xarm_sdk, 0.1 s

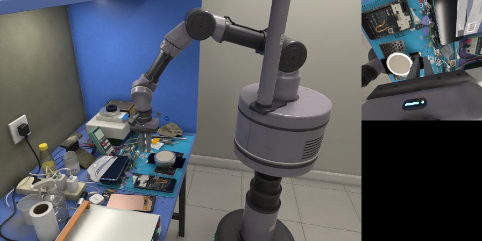R 287 466 828, 2 -1 -100, 72 70 0, 14. Camera -590 874 1474, 74 -49 -47, -55 -84 1
arm.set_servo_cartesian([287.3, 466.0, 828.1, 179.9, 1.3, 134.2])
arm.set_gripper_position(106)

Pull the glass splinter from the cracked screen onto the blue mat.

arm.set_servo_cartesian([290.2, 469.4, 826.4, 180.1, 0.0, 132.8])
